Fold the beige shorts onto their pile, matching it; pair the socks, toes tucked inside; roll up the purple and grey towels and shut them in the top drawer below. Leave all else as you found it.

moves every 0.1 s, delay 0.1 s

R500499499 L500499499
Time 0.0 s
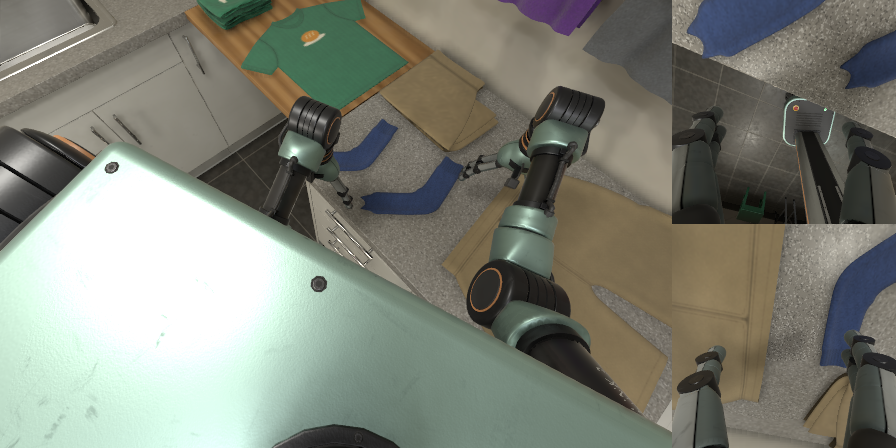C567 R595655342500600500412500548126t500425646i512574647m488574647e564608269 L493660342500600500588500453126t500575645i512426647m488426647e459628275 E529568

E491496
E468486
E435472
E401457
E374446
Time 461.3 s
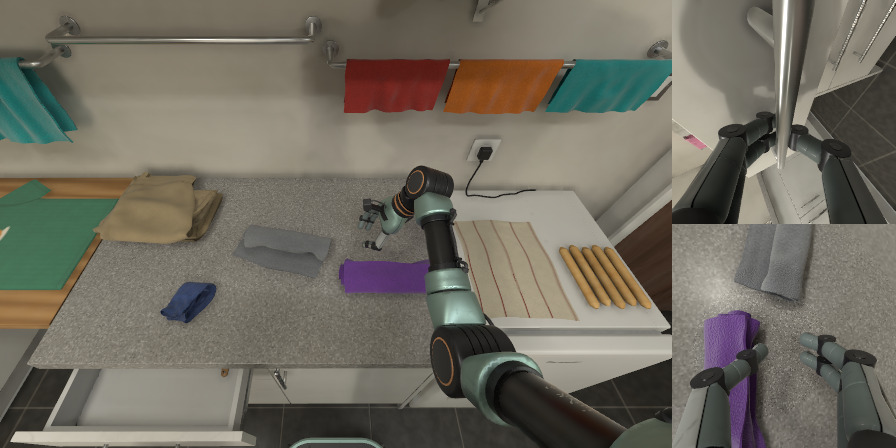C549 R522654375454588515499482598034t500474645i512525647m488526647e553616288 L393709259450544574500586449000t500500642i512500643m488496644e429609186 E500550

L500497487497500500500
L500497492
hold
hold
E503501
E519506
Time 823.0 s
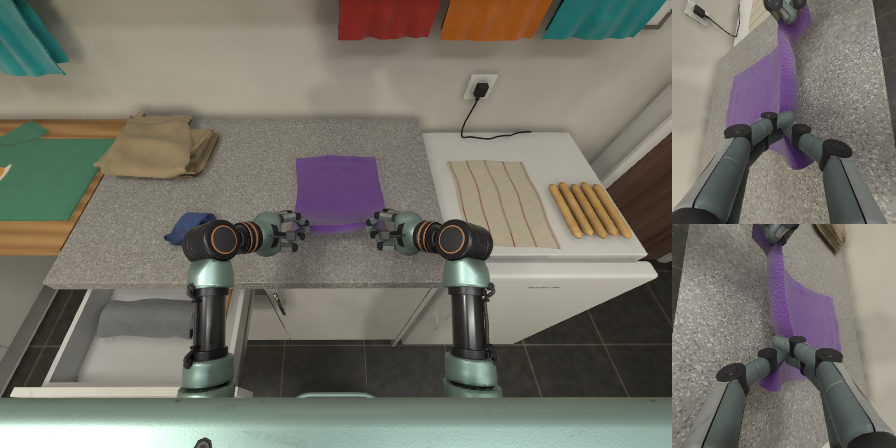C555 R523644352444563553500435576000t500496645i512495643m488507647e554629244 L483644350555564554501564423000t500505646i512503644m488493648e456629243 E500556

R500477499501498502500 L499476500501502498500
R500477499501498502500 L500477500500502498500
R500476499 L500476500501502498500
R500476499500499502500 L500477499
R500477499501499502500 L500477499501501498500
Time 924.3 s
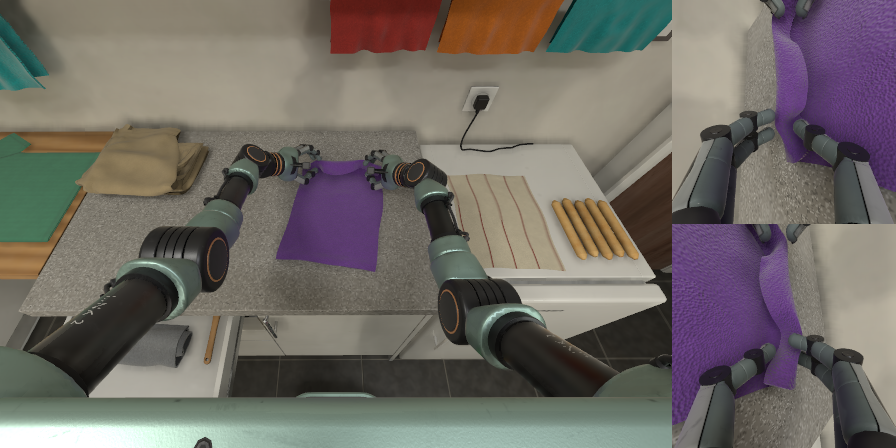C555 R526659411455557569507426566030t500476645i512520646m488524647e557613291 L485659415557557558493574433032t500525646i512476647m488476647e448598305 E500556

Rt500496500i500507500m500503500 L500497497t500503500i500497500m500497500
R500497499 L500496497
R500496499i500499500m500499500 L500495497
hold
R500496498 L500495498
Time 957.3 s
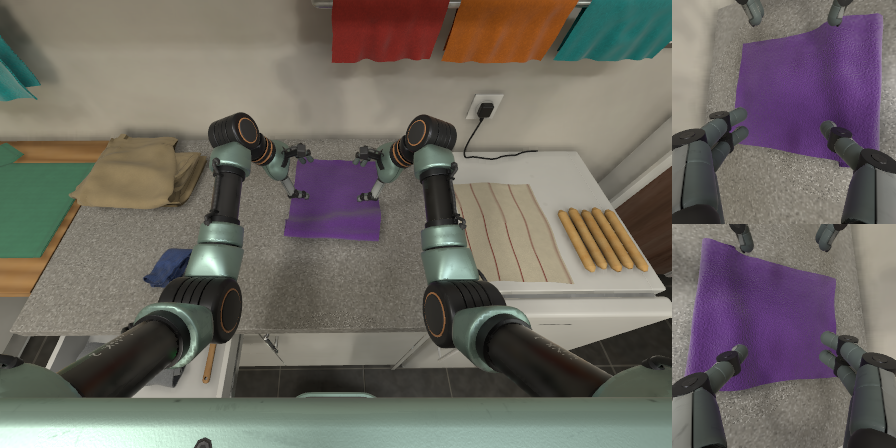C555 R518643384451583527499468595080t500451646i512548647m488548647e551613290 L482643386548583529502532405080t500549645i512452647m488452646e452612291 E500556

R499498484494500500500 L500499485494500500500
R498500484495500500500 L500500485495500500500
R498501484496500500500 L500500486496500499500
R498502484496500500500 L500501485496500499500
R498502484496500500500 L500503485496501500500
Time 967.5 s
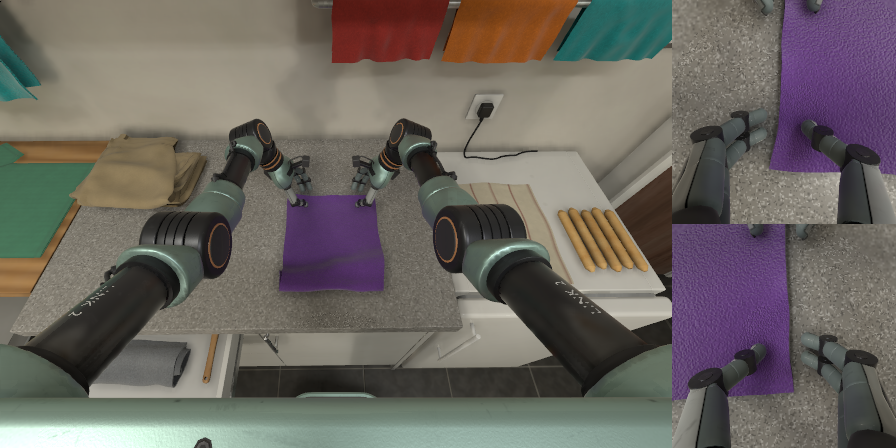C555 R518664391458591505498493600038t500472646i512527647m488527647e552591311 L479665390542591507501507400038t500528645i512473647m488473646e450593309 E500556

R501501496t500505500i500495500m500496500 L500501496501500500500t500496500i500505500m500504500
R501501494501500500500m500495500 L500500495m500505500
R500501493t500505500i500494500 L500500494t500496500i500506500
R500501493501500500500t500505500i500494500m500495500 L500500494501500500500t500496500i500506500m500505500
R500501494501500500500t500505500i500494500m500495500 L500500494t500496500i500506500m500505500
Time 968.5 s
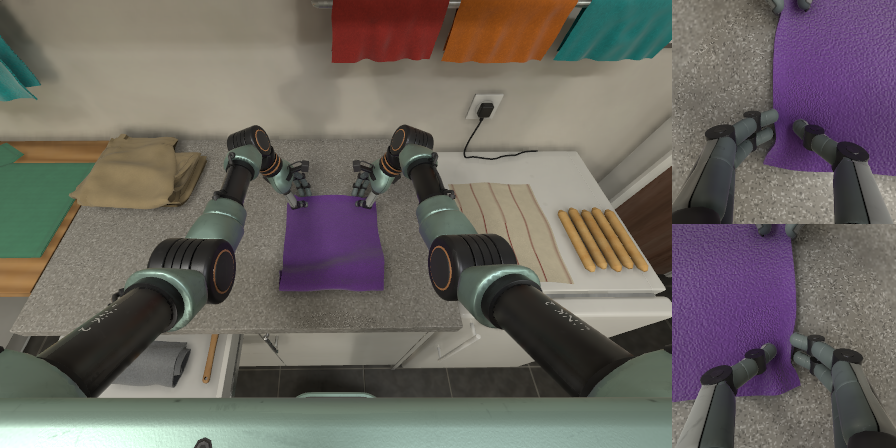C555 R518664388458590510498488599014t500484645i512513647m488517647e552602303 L479664387542590511501511401015t500517646i512487647m488482647e450603301 E500556

R500502494504500500500t500505500i500493499m500494499 L500501494504500500500t500495500i500505500m500505500
R500502494504500500500t500505500i500494500m500494500 L500501494504500500500t500495500i500505500m500506500
R500501495503500500500t500505500i500495500m500495500 L500501496503500500500t500495500i500505500m500506500
Rt500505500i500495500m500495500 Lt500495500i500506500m500507499
Rt500505500i500494500m500494500 Lt500495500i500506500m500507499
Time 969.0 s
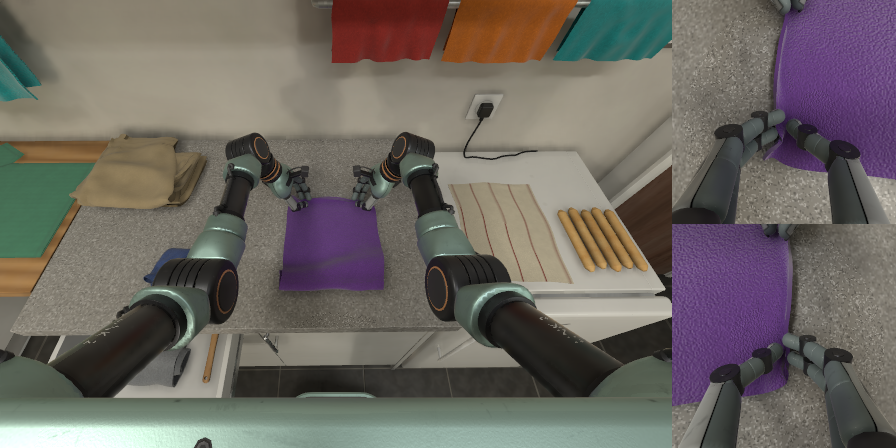C555 R518664386457589515498482598000t500491646i512505647m488510647e551607298 L479664386542589517501518402003t500510646i512494647m488486648e451608297 E500556

Rt500505500m500494500 Lt500495500m500507499
Rt500506499m500493499 Lt500494499m500507499
Rt500502499m500492499 Lt500494499m500508499
Rt500509496i500493497m500491497 Li500502499
Rt500520489i500484492m500483492 Lm500509498
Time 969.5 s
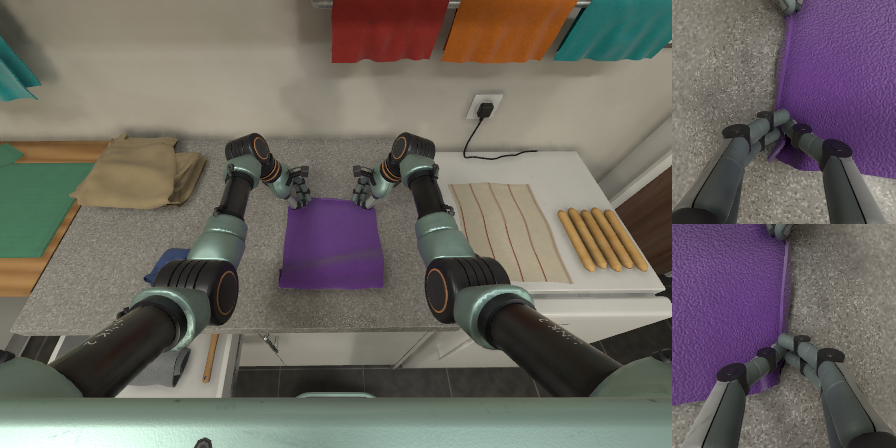C555 R518664387458589516498482598000t500493647i512502648m488508649e551607298 L479664386542589517501518402000t500506646i512497648m488489648e451608297 E500556

R500503497t500530481i500477486m500475486 L501502497m500510498
Rt500529479i500475484m500474484 Lt500496499
Rt500525482m500481488 Lt500497499m500506498
Ri500479487m500485491 Lt500485492i500513494m500515493
Rt500521485 Lt500474484i500521488m500524487
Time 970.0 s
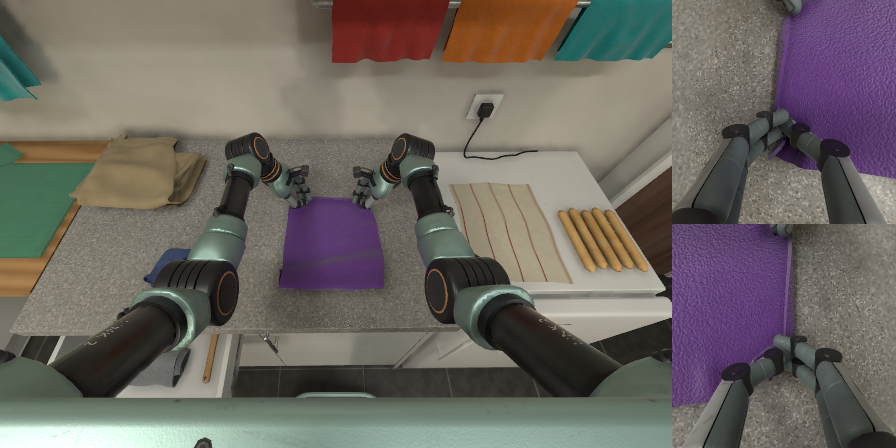C555 R518665386457589515498482598000t500504642i512496645m488496642e551607298 L479664386542589517501518402000t500505647i512497648m488491649e451608296 E500556

Lt500469478i500526484m500529484
L500501498t500473481m500521488
Lt500476483m500518489
Lt500477483i500521487
hold
R500499499 L500499498
R500497499 L500498498
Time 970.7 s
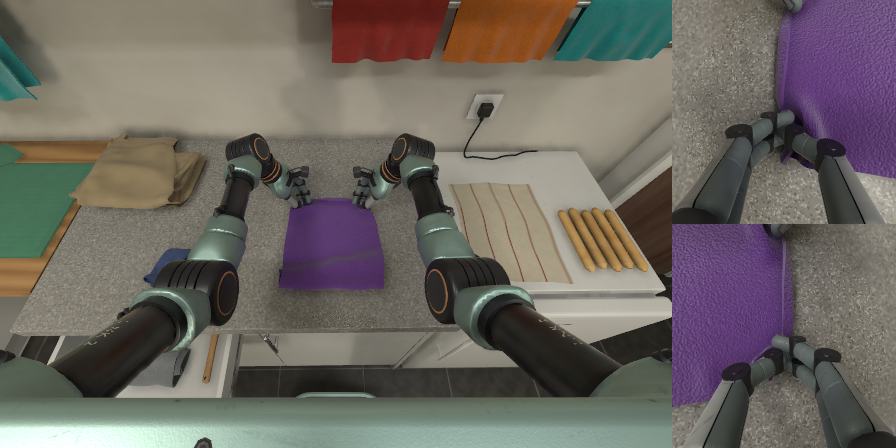C555 R518665386457589515498483598000t500504642i512495644m488497643e551607298 L479665386542589516501518402000t500497642i512503645m488501644e451608296 E500556

R500495498 L500495498
R500492498t500518487i500484490m500487492 L500492499t500479485i500518489m500516491
R500492498503500500500t500513491i500488493m500491495 L501491498503500500500t500484490i500514492m500512494
R500492498506500501500t500508495i500493496m500495498 L500492498506500499500t500490494i500509495m500507496
R500494496507500501500t500506497i500494497m500496499 L500494496507500499500m500507496
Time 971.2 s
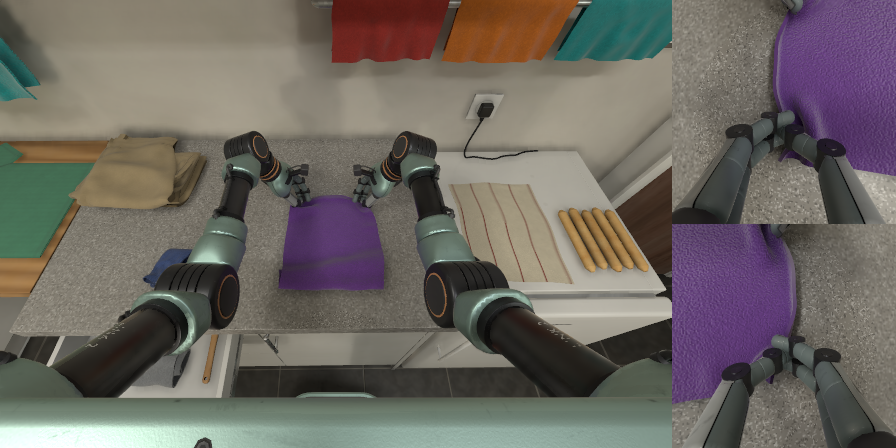C555 R518662385457588518498479598000t500504642i512495644m488497643e551609295 L480662385542589520501521402000t500497643i512503645m488500644e451610293 E500556

R500493495508500501500 L499494495508500499500t500487492i500512494m500510495
R500493495509500501500t500508496 L500494494509500499500t500484490i500514492m500513494
R500493495509500501500t500511494i500492496m500492496 L500494494509500500500t500481487i500517490m500515492
R500494495507500500500t500514491i500489494m500489494 L500494494507501500500t500479485i500519488m500517490
R500495495505500500500t500517489i500487493m500487493 L499495495505501500500t500477483i500520487m500518489
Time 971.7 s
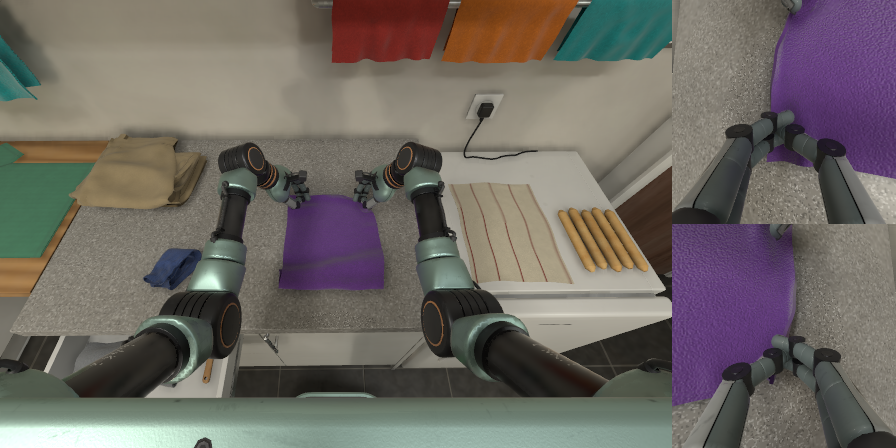C555 R518659384456584531499465594000t500503643i512495644m488498644e550616287 L479659383543585532501535406000t500497643i512503645m488500644e452617285 E500556

R500497497503500500500t500519487i500485491m500485492 L499496497503500499500m500518489
Rt500522484i500483489m500484490
Rt500523483m500483489 Lt500508503i500493502m500495503
Rt500522483 Lt500509503i500492502m500494503
Lt500508502
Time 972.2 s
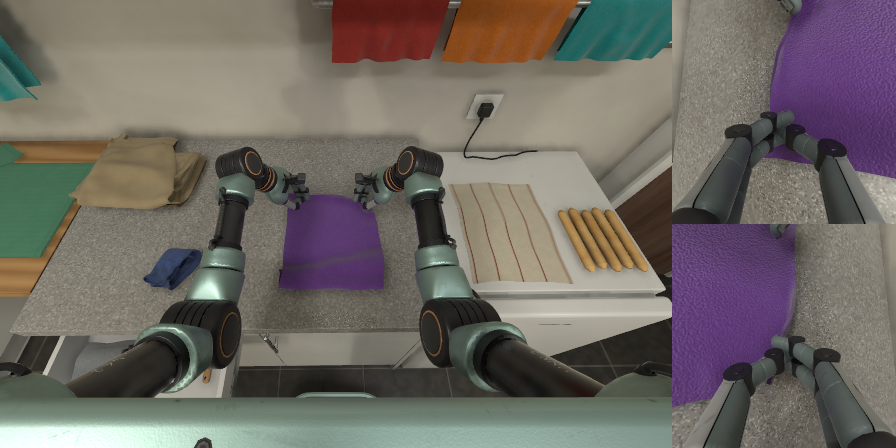C555 R518658384456584533499463593000t500505642i512495644m488497643e549617285 L479658383544583534502537407000t500500643i512500645m488499646e452618283 E500556

Rt500521484 Lt500507502i500494502
Lt500506502i500495502
Lt500506502
Rm500484490 Lt500506501
Rt500517487 Lm500496501
Rt500517488 Lt500505501
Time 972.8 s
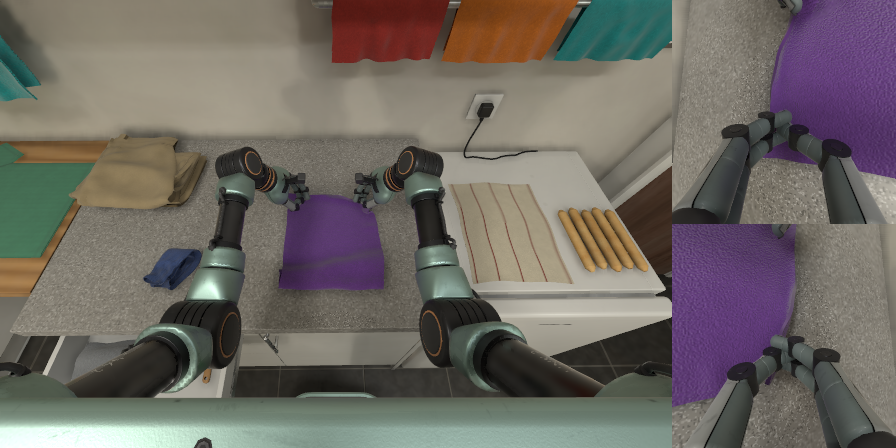C555 R518658384456584533499463593000t500508641i512494644m488496643e549617285 L479658383543583534502537407000t500501641i512501645m488499645e452618283 E500556

hold
Li500494502
Lt500505501
Rt500517487 Lt500506501m500495502
Li500493502
Rt500517486 Li500492503
Rt500517487 Lt500506502m500494503
hold
Lm500493503
Lt500506502
hold
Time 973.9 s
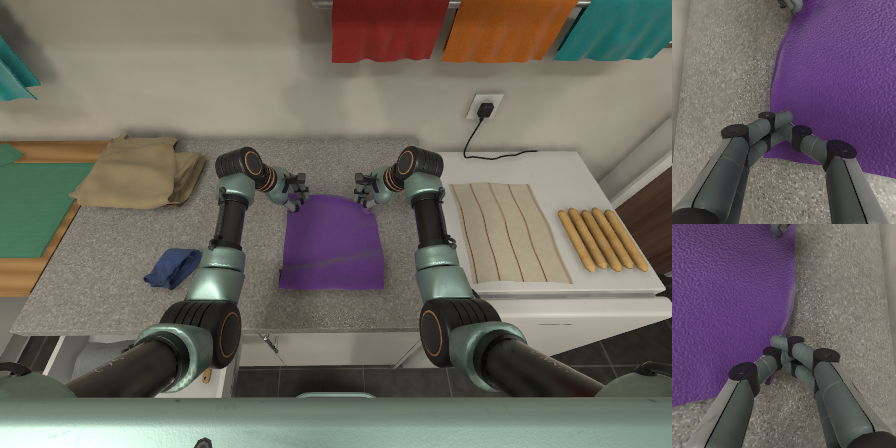C555 R518658384456584533499463593000t500508640i512494643m488496643e549617285 L479658383543583534502537407000t500502640i512501644m488494647e452618283 E500556

Lm500501500
Lm500502499
Lm500503499
Li500492503
Lm500502499
Lt500494498i500504498m500506497
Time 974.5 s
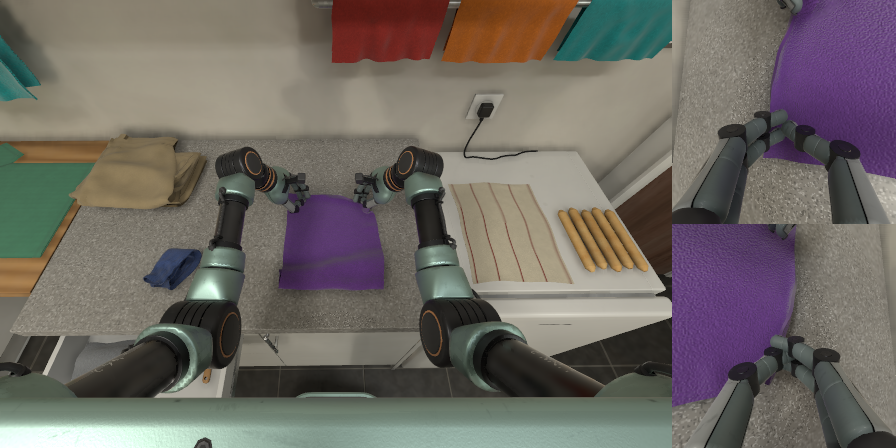C555 R518658384456584533499463593000t500508641i512494644m488496643e549617285 L479658383543583534502537407000t500507642i512494647m488495647e452618283 E500556

Lt500482491i500514492m500515492
Lt500508502i500499500m500499501
Lt500508503i500496502m500497502
hold
Lt500505502i500498501
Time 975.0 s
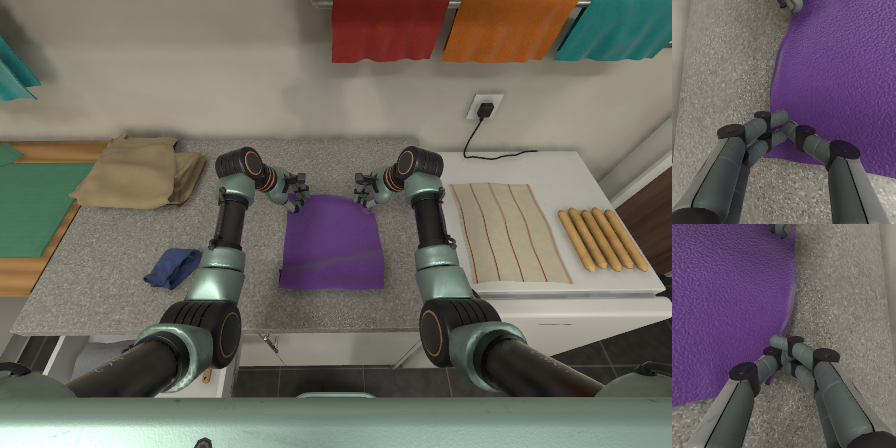C555 R518658384456584533499463593000t500508640i512494643m488496643e549617285 L479658383543583534502537407000t500510643i512494647m488496646e452618283 E500556

Lt500502501i500500501
Lt500501501i500501500
hold
Lt500501500i500503499m500502499
Lt500489494i500512494m500511494
Lt500478488i500520489m500519490
Lt500475485i500521487m500521488
Lt500484490i500514492m500514492
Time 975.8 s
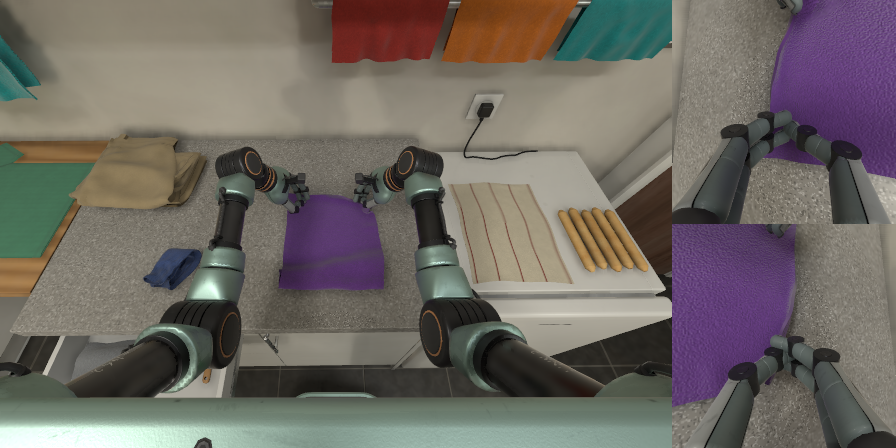C555 R518658384456584533499463593000t500508641i512494643m488496643e549617285 L479658383543583534502537407000t500506641i512502644m488502644e452618283 E500556

Lt500491495i500508496m500508496
Lt500497499i500503499m500503499
Lt500503501i500498501m500498501
Lt500507502i500495502m500495502
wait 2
Lt500496498i500503498m500503498
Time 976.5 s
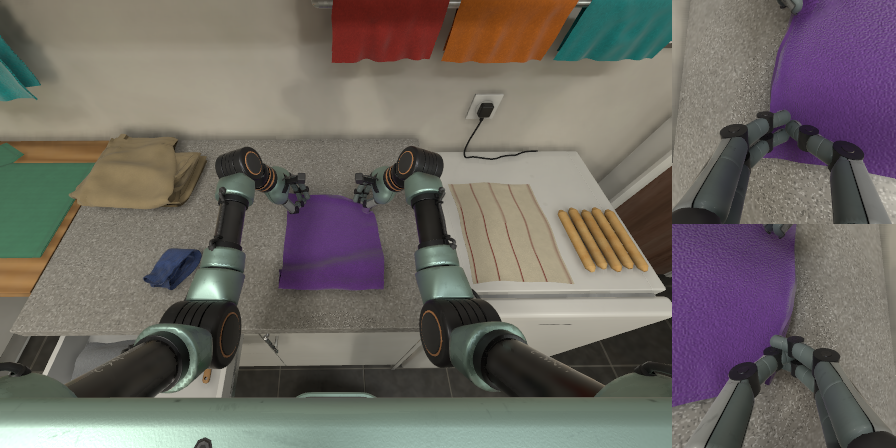C555 R518658384456584533499463593000t500508640i512494643m488496643e549617285 L479658383543583534502537407000t500512643i512498646m488498646e452618283 E500556

Lt500483492i500513493m500513493
Lt500474485i500520488m500520488
Lt500479488i500517490m500517490
Lt500488493i500511494m500511494
Lt500495497i500505497m500505497
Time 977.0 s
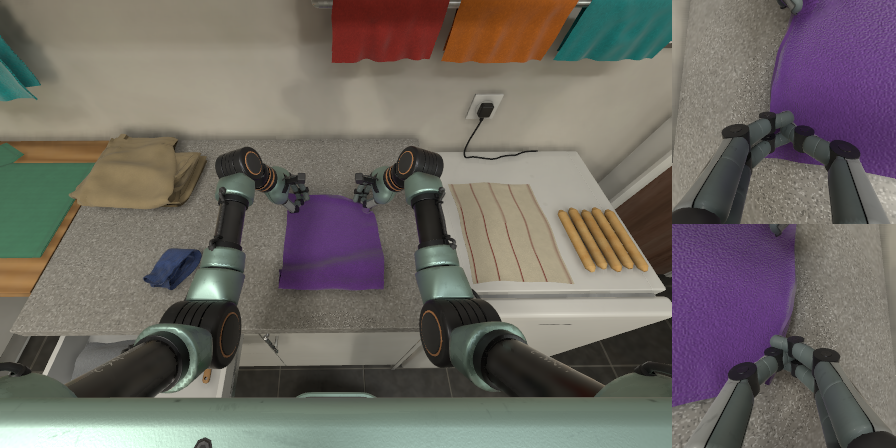C555 R518658384456584533499463593000t500508640i512494643m488495643e549617285 L479658383543583534502537407000t500506641i512502643m488502643e452618283 E500556

Lt500501500i500501500m500501500
Lt500506502i500496502m500496502
Rm500485491 Lt500507503i500495503m500495503
hold
Li500498501m500497501
Lt500490495i500508495m500508495
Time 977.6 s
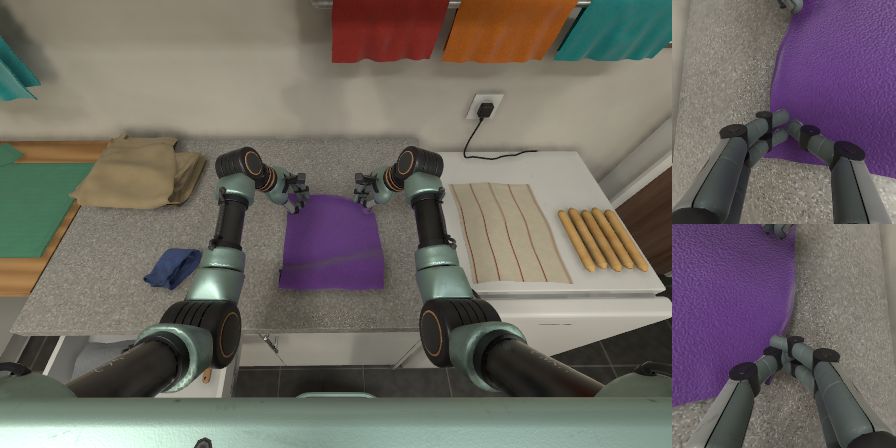C555 R518658384456584533499463593000t500508640i512494643m488495643e549617285 L479658383543583534502537407000t500513643i512497646m488497646e452618283 E500556

Lt500478488i500517490m500517490
Lt500475486i500519488m500520488
Lt500483491i500514492m500514492
Lt500491495i500509495m500508495
R500497499t500513489i500488491m500488492 L500498499t500494496i500505497m500505497
R500495500t500497500i500504499m500503499 L500496500t500505500i500493501m500492501
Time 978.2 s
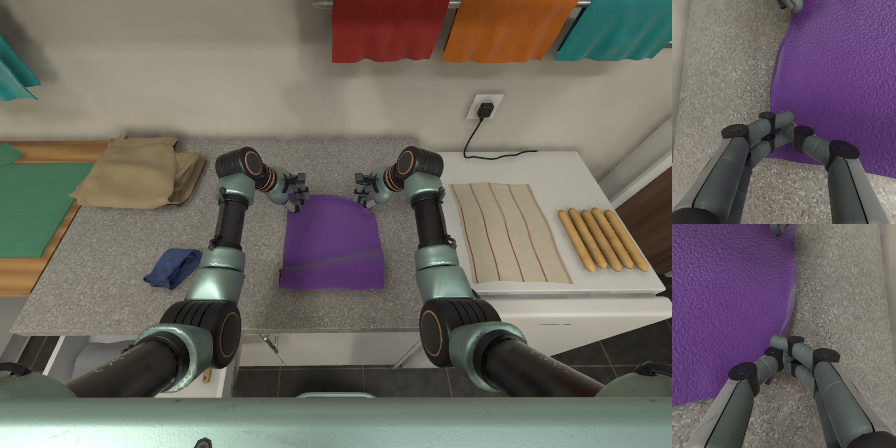C555 R518658384456584533499463593000t500508641i512494643m488496643e549617285 L479658383543583534502537407000t500505641i512502643m488502643e452618283 E500556

R500493502t500477504i500520502m500521503 L500493502t500516503i500479503m500479503
R500491503t500469506i500526504m500526504 L500491503t500520504i500478503m500478503
R500491503t500472507 L500490503t500516504i500480503m500481503
R500491502499500500500i500523506 L500491502499500501500t500507502i500490501
R500493501496500500500t500487502i500513502 L500493501496500501500
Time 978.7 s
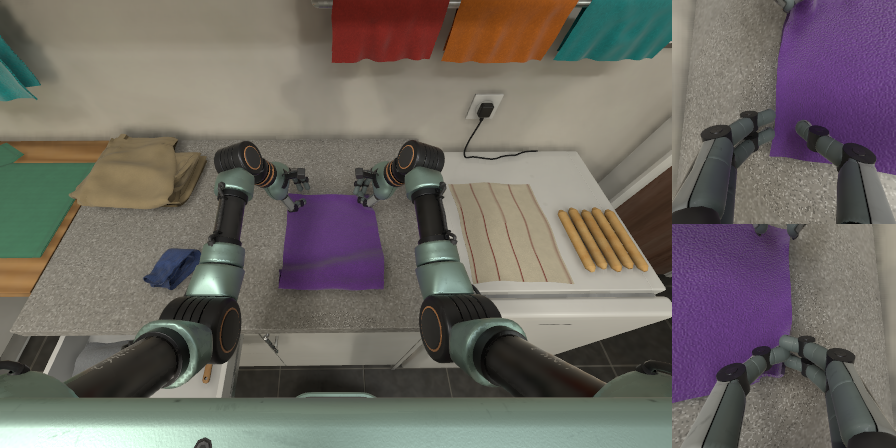C555 R518655385456584533499463593015t500484645i512515646m488517646e549615287 L479655385543583534501537407029t500525644i512478647m488479647e452616286 E500556

R500495500493500500500t500494499 L501495501493500500500
R500498500491500499500t500497499 L501497501491500500500
R500498500490500499500m500501500 L501498500490500501500m500500499
R500498500490500499500 L500498499490500501500t500499500
R500498499491500500500 L501498499491500500500i500501500m500501500
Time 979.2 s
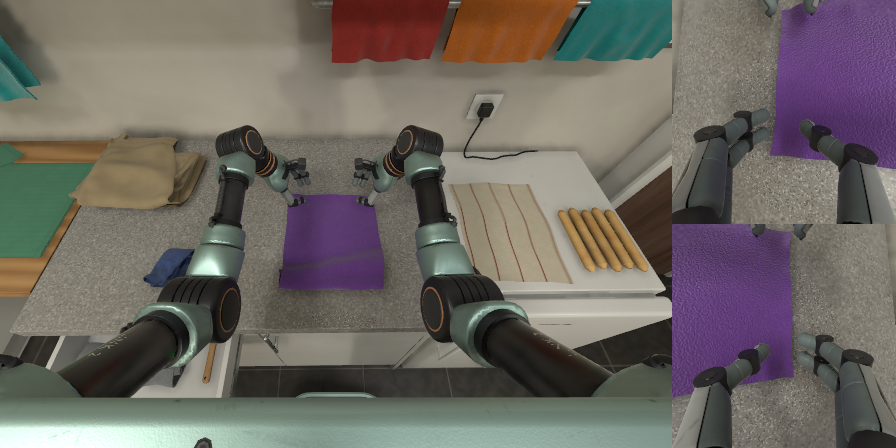C555 R518653385457588521498477597030t500476646i512523647m488523647e550609295 L479654385542588522501524403032t500525645i512476647m488476647e452610293 E500556

R500499498492500500500 L500500498492500500500m500501500
R501502498494500500500 L500502497494500501500
R501505497 L500505497
R500507497 L501508497
R500508496 L500508497
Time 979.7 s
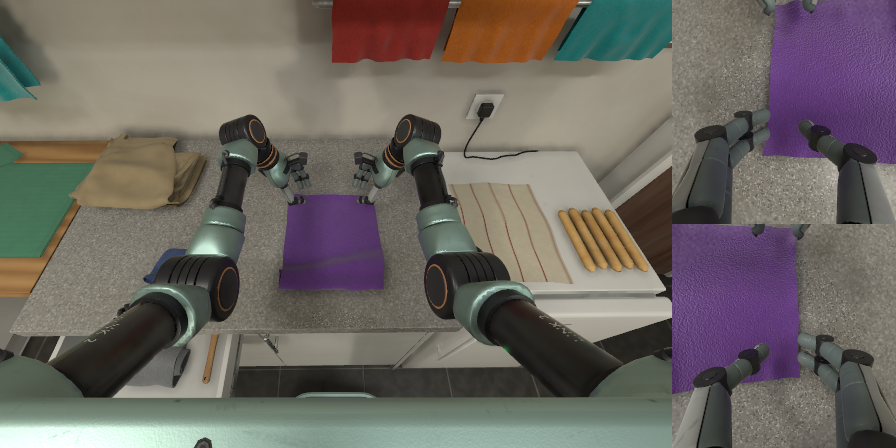C555 R518655385457590511498487599030t500475646i512523647m488523647e551606298 L479655384542590512501513401031t500525645i512477647m488477647e451607297 E500556

R500506497 L500505497
R500503498 L500503498
L500501498
hold
hold
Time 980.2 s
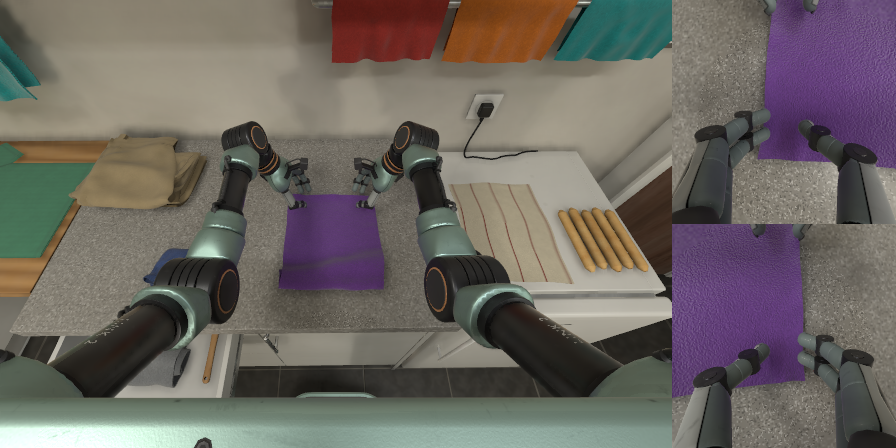C555 R518658384457590511498487599030t500475646i512523647m488523647e551606298 L479658384542590512501513401031t500525645i512477647m488477647e451607296 E500556

R500501498 L500501499
R500504498 L500504500
R500508498 L500507501
R501509498 L500509501
R501510498 L500510500
